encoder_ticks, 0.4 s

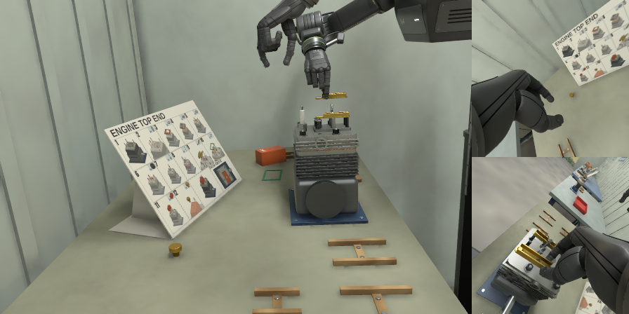R joints 61 39 -79 126 76 -60 -6, 332 3 1026, -8 0 -100, 0 100 0, 3, tips 12 29 104, 13 51 105, 6 38 53, -8 35 47, -18 35 43. L joints 86 78 -82 133 60 -73 59, 454 270 1136, 0 0 -100, -100 0 0, 14, tips 12 -21 104, 12 -59 106, 5 -37 62, -8 -33 56, -18 -33 50. Torso joints 838. Base. Camera 451 1102 1184, 11 -96 -27, -99 -9 -8
2745,2489,1147,3482,2913,1361,1976,3,12,29,104,13,51,105,6,38,53,-8,35,47,-18,35,43,3027,2930,1111,3562,2733,1217,2725,14,12,-21,104,12,-59,106,5,-37,62,-8,-33,56,-18,-33,50,838,0,0,2048

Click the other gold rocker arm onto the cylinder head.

2766,2363,1126,3401,2883,1358,2022,0,14,43,99,15,37,100,6,38,53,-8,35,47,-18,35,43,3027,2930,1111,3563,2734,1217,2726,14,12,-21,104,12,-59,105,5,-37,63,-8,-33,55,-18,-33,49,838,0,0,2048
